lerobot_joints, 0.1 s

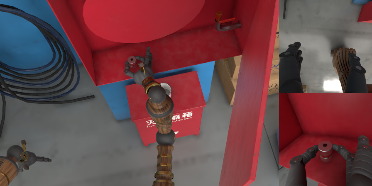R joints 73 14 96 -147 93 -93, 724 -245 462, 91 33 -26, 34 -94 0, 33, tips 0 -27 145, 23 91 139, 0 24 147, -23 91 139. L joints -10 141 121 -48 57 -68, 435 370 137, 0 0 -100, 0 -100 0, 126, tips 0 76 145, 23 -74 147, 0 -74 147, -23 -74 147. Torso joints 425. Camera -59 -301 1929, 39 3 -92, -18 -98 -11
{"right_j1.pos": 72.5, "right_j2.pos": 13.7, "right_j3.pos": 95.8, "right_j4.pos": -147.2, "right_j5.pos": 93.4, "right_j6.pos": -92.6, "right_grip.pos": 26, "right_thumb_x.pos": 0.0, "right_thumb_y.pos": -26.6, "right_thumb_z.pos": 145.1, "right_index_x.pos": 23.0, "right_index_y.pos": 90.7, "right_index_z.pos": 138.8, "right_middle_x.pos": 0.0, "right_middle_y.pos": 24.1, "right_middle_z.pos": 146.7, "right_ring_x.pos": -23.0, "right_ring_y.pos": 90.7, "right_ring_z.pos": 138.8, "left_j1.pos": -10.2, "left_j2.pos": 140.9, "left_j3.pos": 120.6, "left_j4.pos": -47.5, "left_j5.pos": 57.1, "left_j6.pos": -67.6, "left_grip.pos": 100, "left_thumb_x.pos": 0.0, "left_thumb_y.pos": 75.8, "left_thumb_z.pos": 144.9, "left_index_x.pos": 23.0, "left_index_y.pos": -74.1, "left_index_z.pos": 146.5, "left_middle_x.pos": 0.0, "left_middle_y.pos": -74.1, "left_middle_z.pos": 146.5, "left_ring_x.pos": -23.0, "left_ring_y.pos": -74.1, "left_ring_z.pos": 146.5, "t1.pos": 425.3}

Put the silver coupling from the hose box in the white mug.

{"right_j1.pos": 73.0, "right_j2.pos": 13.9, "right_j3.pos": 95.8, "right_j4.pos": -147.1, "right_j5.pos": 93.9, "right_j6.pos": -92.5, "right_grip.pos": 14, "right_thumb_x.pos": 0.0, "right_thumb_y.pos": -12.8, "right_thumb_z.pos": 141.1, "right_index_x.pos": 23.0, "right_index_y.pos": 87.8, "right_index_z.pos": 140.6, "right_middle_x.pos": 0.0, "right_middle_y.pos": 3.1, "right_middle_z.pos": 139.3, "right_ring_x.pos": -23.0, "right_ring_y.pos": 85.7, "right_ring_z.pos": 141.4, "left_j1.pos": -10.2, "left_j2.pos": 140.9, "left_j3.pos": 120.6, "left_j4.pos": -47.6, "left_j5.pos": 57.2, "left_j6.pos": -67.6, "left_grip.pos": 100, "left_thumb_x.pos": 0.0, "left_thumb_y.pos": 75.8, "left_thumb_z.pos": 144.9, "left_index_x.pos": 23.0, "left_index_y.pos": -74.1, "left_index_z.pos": 146.5, "left_middle_x.pos": 0.0, "left_middle_y.pos": -74.1, "left_middle_z.pos": 146.5, "left_ring_x.pos": -23.0, "left_ring_y.pos": -74.1, "left_ring_z.pos": 146.5, "t1.pos": 425.4}
